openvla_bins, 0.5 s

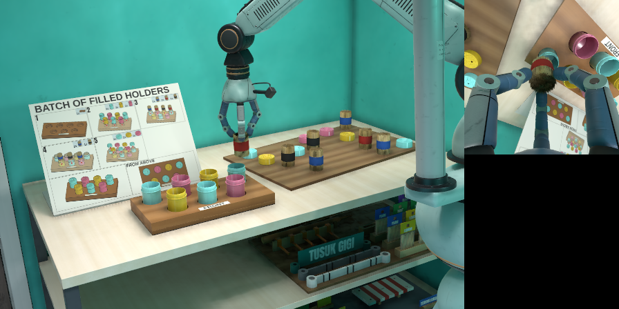R 24 -56 1503, 5 94 33, -84 22 -49, 35, tips 0 -24 146, 23 14 146, -23 13 146. Base. Camera 602, -5 -94 -33

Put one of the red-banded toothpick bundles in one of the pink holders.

44 144 90 128 128 128 36 128 128 128 128 128 128 128 128 128 128 128 128
